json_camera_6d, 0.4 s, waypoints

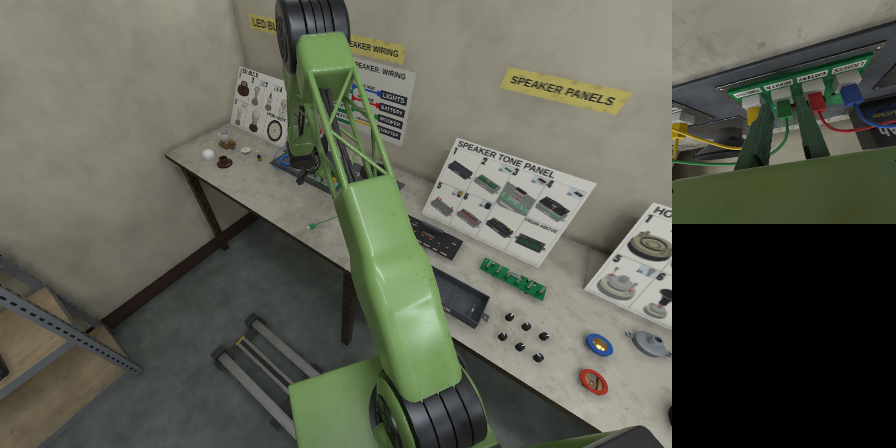R -42 -197 1197, 35 22 91, -79 -45 41, 29. Base. Camera 785, 0 -68 -74
{"arm": {"position": [-0.042, -0.197, 1.197], "rotation": [-0.498, 0.867, -0.018, -0.794, -0.448, 0.410], "gripper": 0.029}, "base": [0.000, 0.000, 0.000]}

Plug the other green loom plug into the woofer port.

{"arm": {"position": [-0.056, -0.188, 1.090], "rotation": [-0.711, 0.633, -0.306, -0.688, -0.535, 0.491], "gripper": 0.029}, "base": [0.000, 0.000, 0.000]}
